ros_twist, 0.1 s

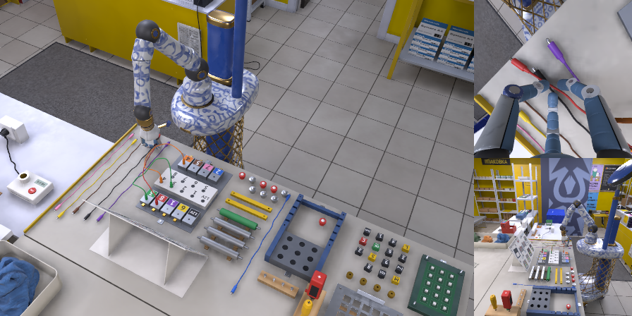R 351 -54 864, -23 -3 -97, 90 37 -22, 16, tips 0 -15 146, 14 8 147, -14 8 147. Base. Camera 1516 963 2382, -62 -31 -72, -49 87 4

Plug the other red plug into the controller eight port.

twist: {linear: {x: 0.002, y: 0.001, z: -0.005}, angular: {x: 0.00, y: 0.00, z: 0.00}}
gripper: {position: 0.017}
thumb: {thumb_x: 0.000, thumb_y: 0.000, thumb_z: 0.000}
index: {index_x: 0.000, index_y: 0.000, index_z: 0.000}
middle: {middle_x: 0.000, middle_y: 0.000, middle_z: 0.000}
cmd_vel: {linear: {x: 0.000, y: 0.000}, angular: {z: 0.00}}
